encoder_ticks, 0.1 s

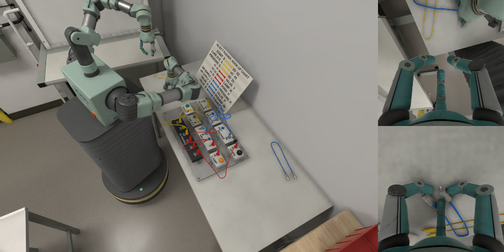R joints 75 14 -90 91 -137 104 145, 481 -11 -13, 0 0 -100, 17 99 0, 29, tips 0 -23 132, 19 11 132, -19 11 132. L joints 126 32 -114 108 -90 94 -58, 447 142 248, 0 0 -100, -11 -99 0, 29, tips 0 23 147, 20 -11 146, -19 -11 147. Torso joints 332. Base. Camera -184 -822 1044, 41 40 -82, 70 -71 0
2903,2209,1019,3089,485,3232,3697,29,0,-23,132,19,11,132,-19,11,132,3487,2408,751,3277,1028,3116,1392,29,0,23,147,20,-11,146,-19,-11,147,332,0,0,2048

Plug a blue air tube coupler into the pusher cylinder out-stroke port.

2899,2208,1018,3084,483,3228,3696,29,0,-23,132,20,11,133,-20,11,133,3486,2408,750,3275,1028,3116,1391,29,0,24,147,20,-11,146,-19,-11,147,332,0,0,2048
